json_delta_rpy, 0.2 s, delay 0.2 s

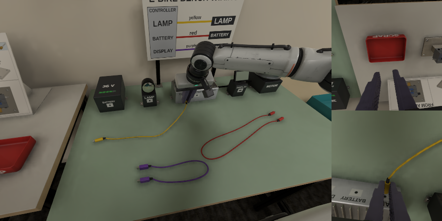R 592 -243 49, 38 -5 -92, 10 99 -1, 10. L 439 401 257, 42 0 -91, 0 100 0, 26. Base. Head -16 44. Camera 149 -22 451, 69 -20 -69, -28 -96 0

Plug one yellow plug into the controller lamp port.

{"right": {"position": {"x": 5.8, "y": -0.8, "z": 0.2}, "grip": 0.00}}
